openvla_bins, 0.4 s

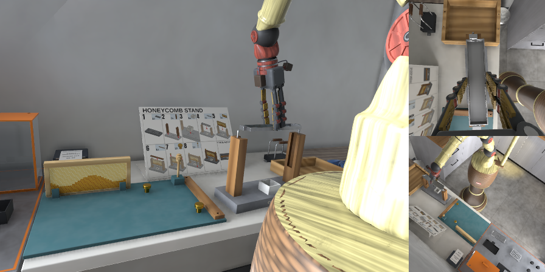R 230 -51 893, 17 93 34, 48 22 -85, 49. Base. Camera 1272, 7 -97 -24

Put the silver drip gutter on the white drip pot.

127 134 129 129 126 128 77 128 128 128
